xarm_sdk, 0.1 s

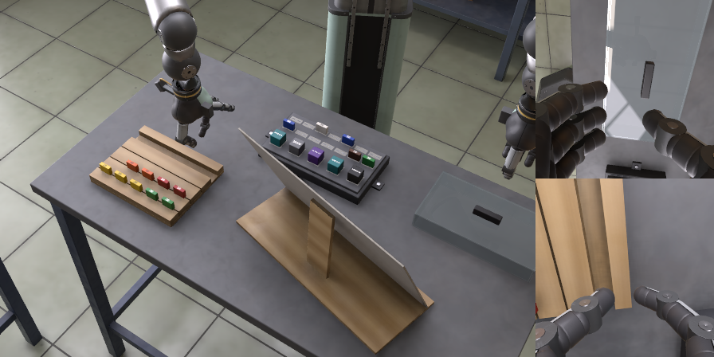R 480 -387 957, -9 3 -100, -88 46 9, 15, tips 0 -18 145, 23 102 129, 0 15 147, -23 103 129. L 587 277 1056, -6 3 -100, 89 -45 -7, 29, tips 0 24 145, 23 -23 147, 0 -23 147, -23 -23 147. Base. Camera 1553 -99 2075, -65 -8 -76, -11 99 -1
right.set_servo_cartesian([479.5, -386.5, 956.8, 174.7, -0.6, -117.8])
right.set_gripper_position(103)
right.move_thumb(0.0, -17.6, 144.7)
right.move_index(23.0, 102.2, 129.0)
right.move_middle(0.0, 15.3, 146.5)
right.move_ring(-23.0, 102.8, 128.9)
left.set_servo_cartesian([587.3, 277.1, 1055.7, -176.0, -0.1, 63.2])
left.set_gripper_position(199)
left.move_thumb(0.0, 24.2, 144.8)
left.move_index(23.0, -23.0, 146.9)
left.move_middle(0.0, -22.9, 146.9)
left.move_ring(-23.0, -22.9, 146.9)
base.move(0.0, 0.0, 0.0)

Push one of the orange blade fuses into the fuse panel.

right.set_servo_cartesian([492.8, -435.5, 956.8, 175.3, -0.7, -117.7])
right.set_gripper_position(105)
right.move_thumb(0.0, -17.8, 144.6)
right.move_index(23.0, 102.3, 128.9)
right.move_middle(0.0, 15.3, 146.6)
right.move_ring(-23.0, 103.3, 128.8)
left.set_servo_cartesian([587.4, 277.1, 1055.6, -175.9, -0.1, 63.2])
left.set_gripper_position(201)
left.move_thumb(0.0, 24.6, 144.9)
left.move_index(23.0, -23.3, 147.0)
left.move_middle(0.0, -23.3, 147.0)
left.move_ring(-23.0, -23.3, 147.0)
base.move(0.0, 0.1, 0.0)
